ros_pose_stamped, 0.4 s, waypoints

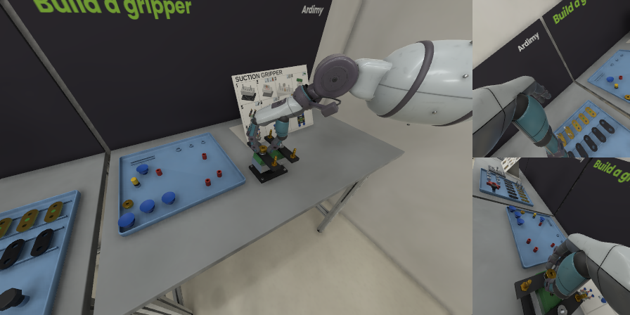R 605 -214 128, 2 4 -100, 55 83 5, 19, tips 21 39 152, 34 79 154, 9 79 154. L 506 547 357, 0 0 -100, -100 0 0, 119, tips 21 14 152, 30 -130 154, 6 -130 154. Base. Head -15 42. Camera 238 -21 442, 72 -19 -67, -26 -97 0
right_pose: {position: {x: 0.6048, y: -0.2135, z: 0.1280}, orientation: {x: 0.287, y: 0.958, z: 0.022, w: 0.005}}
right_gripper: {position: 0.0190}
right_thumb: {thumb_x: 0.0213, thumb_y: 0.0393, thumb_z: 0.1524}
right_index: {index_x: 0.0338, index_y: 0.0788, index_z: 0.1541}
right_middle: {middle_x: 0.0087, middle_y: 0.0785, middle_z: 0.1540}
left_pose: {position: {x: 0.5055, y: 0.5473, z: 0.3569}, orientation: {x: -0.707, y: 0.707, z: -0.001, w: 0.001}}
left_gripper: {position: 0.1190}
left_thumb: {thumb_x: 0.0214, thumb_y: 0.0135, thumb_z: 0.1519}
left_index: {index_x: 0.0299, index_y: -0.1296, index_z: 0.1536}
left_middle: {middle_x: 0.0057, middle_y: -0.1301, middle_z: 0.1545}
base: {forward: 0.0000, left: 0.0000, turn_left: 0.000}
head: {pan: -0.260, tilt: 0.728}

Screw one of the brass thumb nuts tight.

right_pose: {position: {x: 0.6036, y: -0.2121, z: 0.1291}, orientation: {x: 0.539, y: 0.842, z: 0.020, w: 0.012}}
right_gripper: {position: 0.0032}
right_thumb: {thumb_x: 0.0231, thumb_y: 0.0541, thumb_z: 0.1486}
right_index: {index_x: 0.0325, index_y: 0.0699, index_z: 0.1521}
right_middle: {middle_x: 0.0083, middle_y: 0.0714, middle_z: 0.1516}
left_pose: {position: {x: 0.5055, y: 0.5472, z: 0.3569}, orientation: {x: -0.707, y: 0.707, z: 0.000, w: 0.000}}
base: {forward: 0.0000, left: 0.0001, turn_left: 0.000}
head: {pan: -0.258, tilt: 0.727}
